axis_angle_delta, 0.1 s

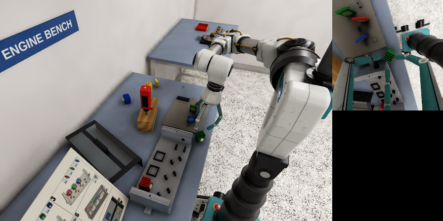R 276 -99 82, 9 10 -99, -73 69 1, 48, tips 0 -30 199, 26 16 199, -27 15 199. Base. Camera 148 557 741, 32 -68 -66, -90 -43 2

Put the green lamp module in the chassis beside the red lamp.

position: 0.0 0.1 0.0; rotation: -0.19 0.03 0.98 1.8; gripper: 4.8; thumb: 0.0 -0.2 0.0; index: 0.0 0.0 0.0; middle: 0.0 0.1 0.0
base: 0.0 0.0 0.0
